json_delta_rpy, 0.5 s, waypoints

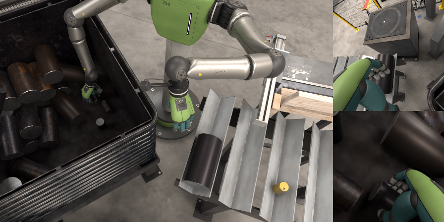R 367 -412 24, -26 17 -95, 80 -51 -31, 48, tips 15 15 124, 22 78 125, 4 78 125, -12 79 121, -27 88 109. L 570 166 670, -20 -16 -97, -74 -62 25, 76, tips 15 -1 125, 21 -92 126, 4 -92 125, -12 -93 121, -28 -94 107. Camera 936 250 1492, -41 -12 -90, -38 92 5

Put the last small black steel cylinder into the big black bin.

{"right": {"rotation": {"roll": -0.3, "pitch": 0.1, "yaw": -0.1}, "grip": 0.63, "thumb": {"thumb_x": 0.0, "thumb_y": -5.6, "thumb_z": 0.0}, "index": {"index_x": -1.0, "index_y": 10.9, "index_z": -0.1}, "middle": {"middle_x": 0.0, "middle_y": 5.0, "middle_z": 0.0}, "ring": {"ring_x": 0.0, "ring_y": 5.7, "ring_z": 0.0}, "little": {"little_x": -0.2, "little_y": 5.5, "little_z": -2.2}}, "left": {"position": {"x": 0.7, "y": -0.2, "z": -0.7}, "rotation": {"roll": -0.6, "pitch": 0.0, "yaw": 0.3}, "thumb": {"thumb_x": 0.0, "thumb_y": -0.1, "thumb_z": 0.0}, "index": {"index_x": 0.0, "index_y": 0.2, "index_z": 0.0}, "middle": {"middle_x": 0.0, "middle_y": -0.5, "middle_z": 0.0}, "ring": {"ring_x": 0.0, "ring_y": -0.2, "ring_z": 0.0}, "little": {"little_x": 0.0, "little_y": 0.1, "little_z": 0.1}}}
